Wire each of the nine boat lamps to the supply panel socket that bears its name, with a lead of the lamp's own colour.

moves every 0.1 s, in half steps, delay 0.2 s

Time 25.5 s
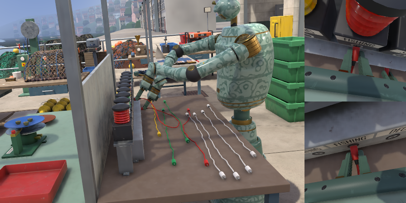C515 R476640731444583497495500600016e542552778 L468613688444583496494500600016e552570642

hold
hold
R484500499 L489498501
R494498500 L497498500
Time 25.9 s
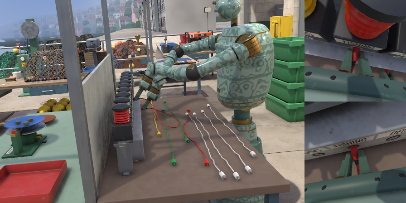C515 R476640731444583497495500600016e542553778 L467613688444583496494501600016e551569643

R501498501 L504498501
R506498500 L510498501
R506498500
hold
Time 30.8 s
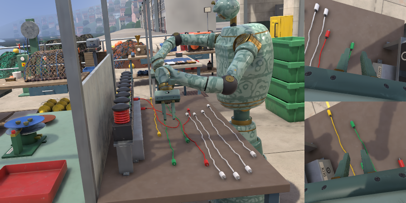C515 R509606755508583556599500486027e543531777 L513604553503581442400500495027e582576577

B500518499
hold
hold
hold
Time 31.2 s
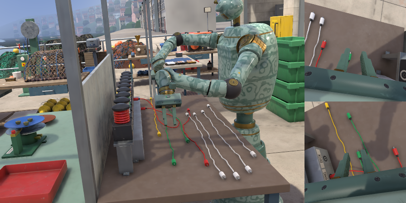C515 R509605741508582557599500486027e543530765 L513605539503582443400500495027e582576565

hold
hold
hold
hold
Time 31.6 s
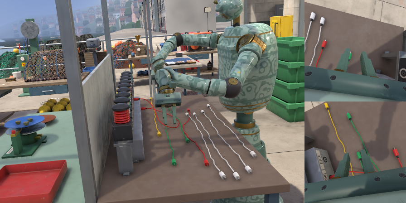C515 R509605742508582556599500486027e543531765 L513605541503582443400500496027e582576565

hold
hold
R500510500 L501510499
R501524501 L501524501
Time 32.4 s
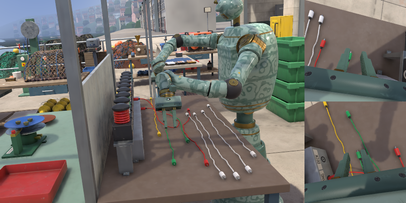C515 R509611742508582556599500486027e543534764 L513610541503582443400500495027e583577565

R500582500500500500500 L503582503500498500500
R501568499 L503568503
R501548499 L503548500
R501530499 L503530500
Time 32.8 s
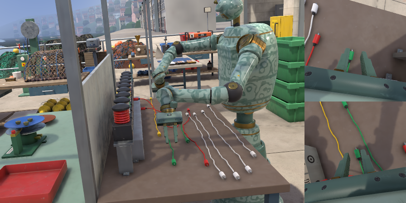C515 R509628742508582557599500486027e542546761 L514628541504582442400501495027e584582568

R500514500 L501514501
hold
hold
hold
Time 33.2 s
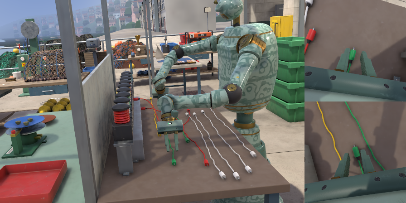C515 R509636742508582557599500486027e542551759 L514636541504582442400501494027e584584569

hold
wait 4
R500510503500496500500 L503508500501502501500
R500522506500492500500 L503522500
R502536507500488500500 L503538500500504500500
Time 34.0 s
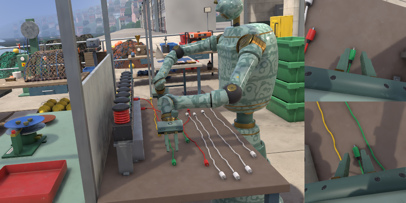C515 R509636742508582557599500486027e542551759 L514636541504582443400500494027e584584569

R502546510500486500500 L503548500500506500500
R502546507500488500500 L503544500e500504503
R502538504 L501536501
R500524500 L501522499
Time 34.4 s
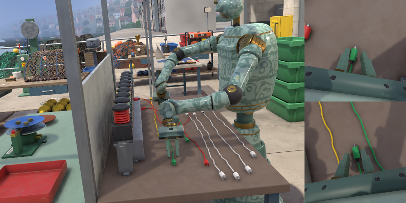C515 R509643744503582557600500494027e543556759 L514643541502582443400500497027e585585570

R500512500 L500512500
R500504500 L501504501
hold
hold
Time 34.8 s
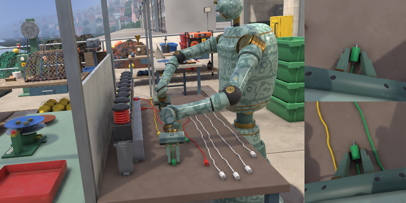C515 R509649744502582557600500497027e543560757 L514649540501582443400500498027e584586571

hold
R501498501500498500473 L500502500500500500473
hold
R500500500500500500500
hold
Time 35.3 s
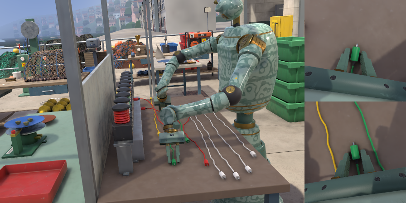C515 R509649744502582557600500497017e544560757 L515649541501582443400500498025e584586571

hold
hold
R500490497500498500500 L500492503501504501500
R500478494500494500500 L499480504501508501500
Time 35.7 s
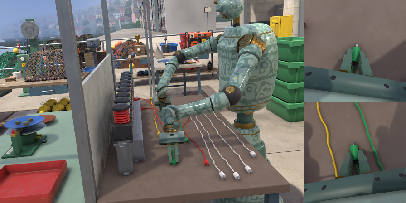C515 R509649744502582557600500497016e544560757 L515649541501582443400500498016e584586571

R498462493500488500500e498476514 L500460506499512501500
R500448492500482500500 L500446508499516501500
R498438493500476500500 L499434510500522500500
R497434492500472500500 L496430510500528500500
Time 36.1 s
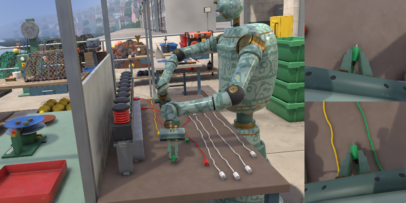C515 R509645743499582557600500502016e543557759 L514645542497582443400499503016e587585568

R497432492501470501500 L496426507499530499500
R498432493501470501500 L498428506499532499500
R497434495501470499500 L495428506500532500500
R497436495501470499500 L496430507500532500500e521460468
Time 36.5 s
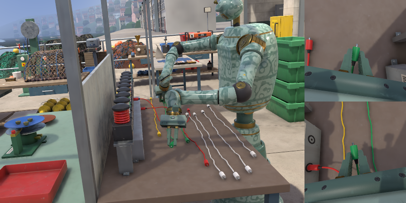C515 R508629741485582555597501526016e542545763 L513628544485582445403500526016e592581561

R497442495500472500500 L498438506500528500500
R498450496500476500500 L499446504500524500500
R500466497500484500500 L497460503500516500500
R500478497500490500500 L499474501500510500500
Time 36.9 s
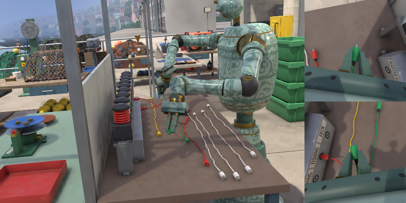C515 R507616739473582551589500546016e544534768 L513614545473582449412500547016e597573555

R499488499 L499488501500506500500
hold
hold
hold
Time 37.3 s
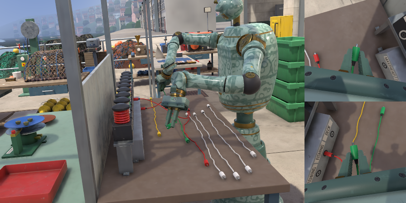C515 R507612739470582549585500552016e545529770 L512610546469582452415500553016e599570553

hold
hold
hold
hold
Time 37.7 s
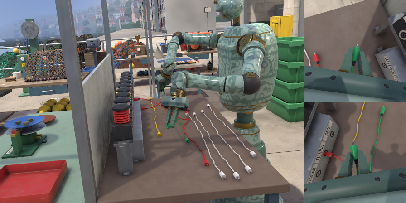C515 R507612739470582549586500552016e545529770 L512610546469582452415500553016e599570553

B500492500
B500479500
B501465500
B501458500
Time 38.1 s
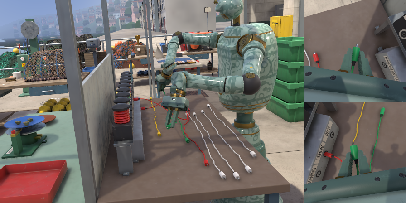C515 R507612740470582550586500552016e545529771 L512610547469582452415499553016e599570554

B501458500
B501466500
B500479501
hold
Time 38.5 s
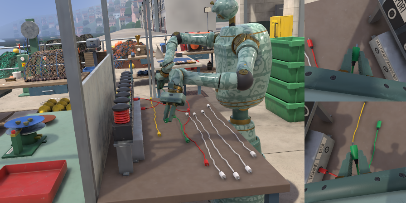C515 R506612759470582549586500552016e544529787 L511609566469582451415500553016e597570570

hold
hold
hold
hold
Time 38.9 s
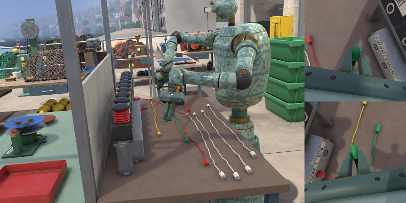C515 R506612761470582549585500552016e543529792 L511610568469582452415500553016e597570575

hold
hold
hold
hold
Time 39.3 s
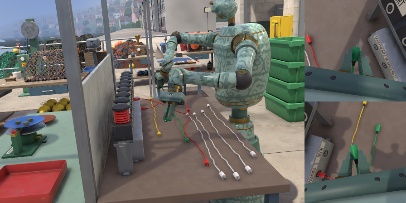C515 R505612762470582549585500552016e543529792 L511610568469582451415500553016e597570575

hold
hold
hold
hold
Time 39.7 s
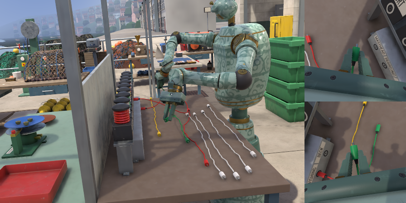C515 R505612762470582549585500552016e543529792 L511610568469582451415500553016e597570575

hold
R498498506500496500500 L499498513500502500500
R494498510500490500500 L499500528500506500500
R487496518500484500500 L499500550500512500500
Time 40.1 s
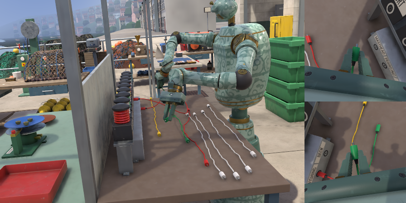C515 R505612762470582549585500552016e543529792 L511610569469582451415500553016e597570575

R480494525500478500500 L497500570500516500500
R475494531500470500500 L497500588500520500500
R471494536500466500500 L496500601500524500500
R471494536499464501500 L495500605500524500500
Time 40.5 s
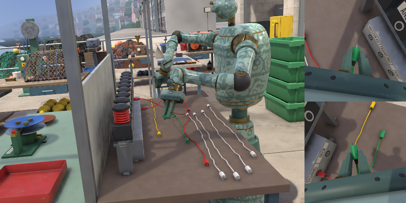C515 R502611766464582544577500564016e545528797 L510610581465582455421500561016e596572577

R471494536500464503500 L494500607500524500500
R471492536501464501500 L494502607500524500500
R471492536500464500500 L495502605500524500500
R471492536500466500500 L495500605501524499500
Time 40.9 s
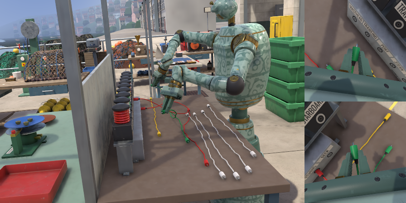C515 R495610774453582533557500582016e552527807 L509610604457582462433500575016e591577582

R471492536500466500500 L496500606501524499500
R471492536500464500500 L496502606500524500500
R471494533500464500500e536518538 L495502605501524501500
R463498529500464500500e526524528 L495500605501526501500
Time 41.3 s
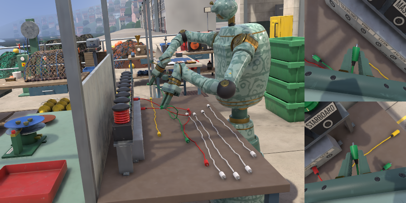C515 R489609782446582519533500594016e559528817 L507611627451582470448500585016e583583592

R457502524500466500500 L495500605500526500500e465512552
R453504514500470500500e499516501 L495502605500524500500e465506557
R453504504499474501500e490524494 L496502604500524500500
R465508501499480501500e487522491 L493512595500524500500
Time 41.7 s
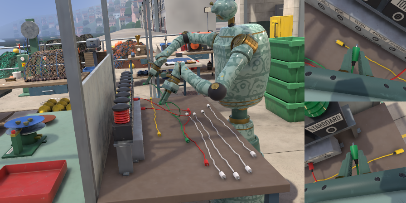C515 R480609788443582504508500600016e564531822 L506611650446582480465500594016e575588603

R473504497499488501500 L483518579501520501500
R487502497500494500500 L475536555503518500500
L468550533503516500500
R501498499 L460564515501514501500
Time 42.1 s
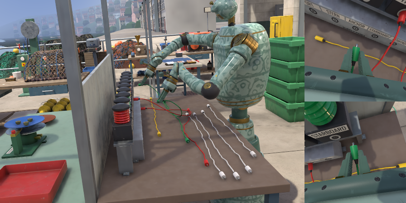C515 R473610788442582496495501600016e562535821 L503614670444582488480500598016e569589615

L455572505501512501500
L456570498501510501500
L463558494500508500500
L474542496500506500500
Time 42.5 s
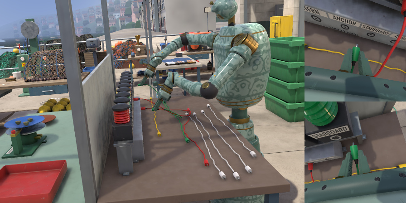C515 R472610788443582497494500600016e562535820 L494629673443582494490500600016e568590618

L484524497501504501500e496496499
L493512496
hold
hold
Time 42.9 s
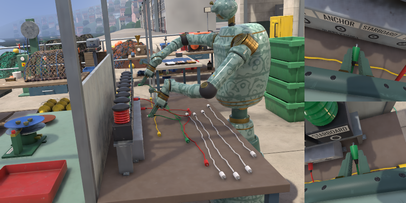C515 R472610788443582497494500600016e562535820 L489637673443582497494500600016e567589620

hold
hold
R498500493 L499500507
R496504483 L494502516
R494508471 L489506528
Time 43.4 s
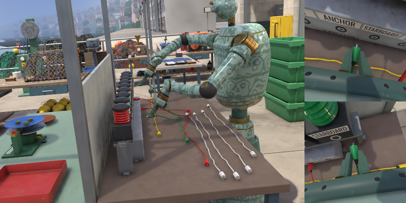C515 R472610788443582497494500600016e562535820 L488637672443582497494500600016e567589619

R491508462 L487508536
R488508460 L484508539
R485506465 L481506534
R482504476 L480504522
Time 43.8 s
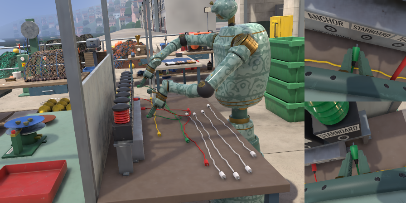C515 R470612781443582497494500600016e558535817 L486639679443582497494500600016e565589625

R481502486 L479502511
R481500494 L480500504
R480498498 L482498500
R479498500 L480498498
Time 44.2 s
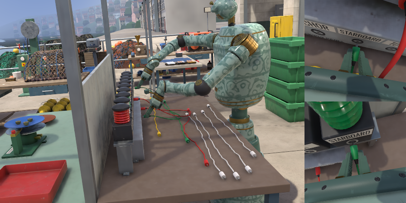C515 R466613776443582497494500600016e554537812 L481640683443582497494500600016e562588632

R474498499 L479498500
R472498499 L477498501
R470500500 L476498500
R472500499 L477498501
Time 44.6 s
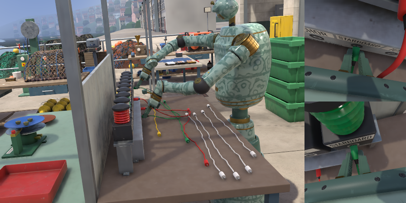C515 R464613776444583497495500600016e552537809 L478640683444583497494500600016e561586635

R470500500 L477498501
hold
hold
hold
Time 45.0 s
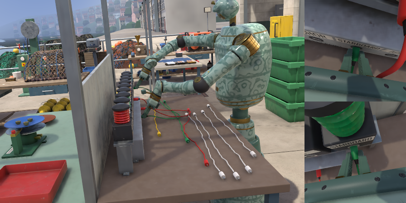C515 R464613776445583497495500600016e551538808 L477640683444583497494500600016e560585637

R482502500 L489498501
R492502500 L496498502
R501502501 L504498501e502500486
R507502501 L507498501
L507498501
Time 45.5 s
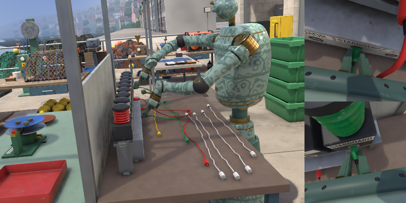C515 R464613776444583497495500600016e552537809 L477640683444582497494500600016e560586635

hold
hold
R506500500501500499511 L506498500499500499511
L504496501
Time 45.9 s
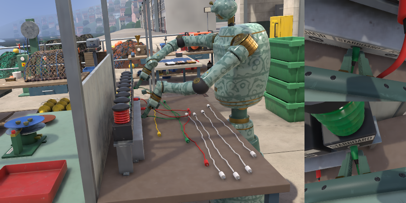C515 R464613776442582497494500600016e553537810 L477640683443582497494500600016e560586634

R507490501 L507490501500500500500
R511482502500502500500 L511482499
R523468504500506500500 L523466499500494500500
R532458507500510500500 L534450498500488500500
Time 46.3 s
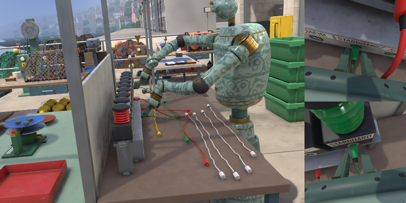C515 R465613776443582497494500600027e553537810 L478639683443582497495500600027e561586634

R535458518500520500500 L547436499500480500500
R533466526500528500500 L554428497499472499500
R528480538500532500500 L553428491500466497500
R521494548500534500500 L547436483500464497500e510514522
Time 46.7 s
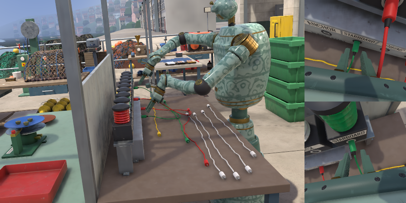C515 R471605778442582502503500600027e557532815 L485629683443582492486500599027e562588631

R517504553500536500500 L535450470499462499500e510516522
R516510554500538500500 L526466456497462500500e514520520
R516514557501538499500 L516482442497460500500e518520516
R515512556501538499500 L510492437500460500500e516516512
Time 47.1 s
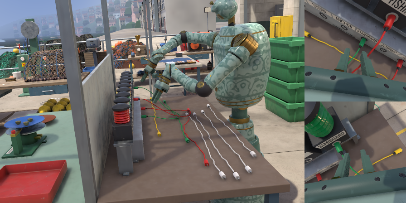C515 R476603788445582516528500596027e560530818 L495615680447582478462500592027e565591635

R517512556500538500500 L507496434499460499500
R517512556500536500500 L507496434499462499500
R516512557500536500500 L507498434499462499500
R517512556500538500500 L507496434500462500500
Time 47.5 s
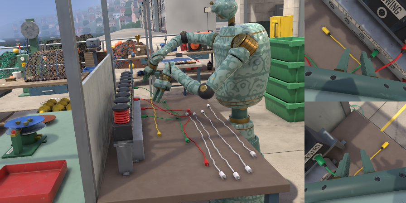C515 R479606800452582531555500584027e561531819 L498613667456582464437500577027e568595638

R519512554501538499500 L507496434499462501500e516516533
R517512556501538499500 L509498433497462500500e517514542
R517516553500538500500 L509500436499462499500e511508539
R517520550500536500500 L511502440499462499500e505502531
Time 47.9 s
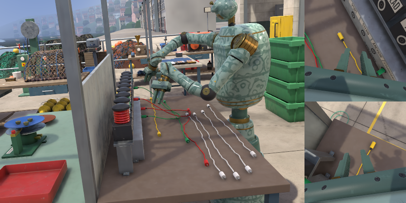C515 R483609812463582543576500565027e561532819 L499612653467582453418499557027e572598642

R515532546500536500500 L509518444499462499500e504500522
R515548540500538500500 L508536449499462501500e502500515
R515564535500538500500 L509556457499464501500e505502510
R515576532501536499500 L506572466500466500500e501502499
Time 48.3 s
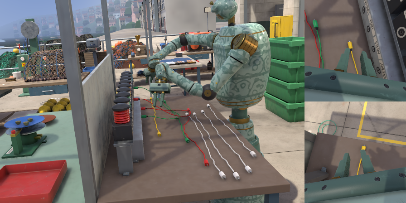C515 R486614824476582552591500542027e560535818 L501613639483582446405501531027e573599649

R513572525500532500500 L505574473500468500500e497500489
R511562518500526500500 L506566478500474500500
R508544512500518500500 L506546484500482500500
R506530508500512500500 L505530491500488500500
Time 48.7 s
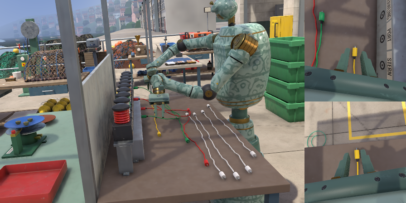C515 R489629831492582557599499515027e554546812 L502628631498582443400501505027e573599649

R504514504 L502514494499494501500
R501504501500502500500 L501504499
hold
hold
